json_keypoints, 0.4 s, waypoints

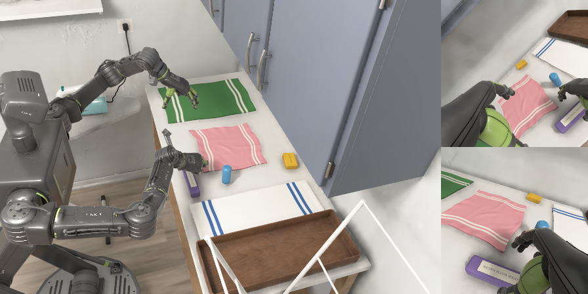R 519 185 94, -8 41 -91, 98 18 0, 72, tips 15 3 125, 24 90 125, 6 90 125, -10 40 66, -22 39 60. L 488 294 315, 0 0 -100, -100 0 0, 96, tips 15 12 123, 23 -106 124, 6 -106 125, -10 -40 66, -21 -39 60. Base. Camera 482 -912 1228, 10 72 -68, 99 -11 4
{"right": {"points": [527.9, 135.5, 202.5, 473.5, 176.7, 93.7, 563.9, 193.0, 93.4], "thumb": [14.9, 3.3, 124.5], "index": [23.7, 90.2, 125.5], "middle": [6.0, 90.1, 125.3], "ring": [-9.9, 40.1, 66.1], "little": [-21.5, 38.8, 59.7]}, "left": {"points": [487.8, 294.0, 435.0, 429.5, 293.8, 315.1, 545.5, 293.8, 314.8], "thumb": [15.1, 12.3, 123.0], "index": [23.2, -105.6, 124.3], "middle": [5.9, -106.2, 125.3], "ring": [-9.7, -40.0, 66.0], "little": [-21.5, -38.7, 60.2]}, "base": [0.0, 0.0, 0.000]}

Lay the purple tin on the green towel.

{"right": {"points": [528.0, 135.5, 147.6, 479.9, 177.8, 38.7, 557.5, 191.9, 38.4], "thumb": [15.1, 10.0, 124.6], "index": [23.7, 81.6, 125.5], "middle": [5.9, 81.6, 125.4], "ring": [-10.2, 40.1, 65.7], "little": [-21.2, 38.9, 60.2]}, "left": {"points": [487.8, 294.7, 434.7, 429.6, 294.6, 314.8, 545.6, 294.6, 314.6], "thumb": [15.1, 12.0, 123.1], "index": [23.1, -105.7, 124.2], "middle": [6.0, -106.2, 125.3], "ring": [-9.7, -39.5, 67.3], "little": [-21.4, -39.1, 61.2]}}
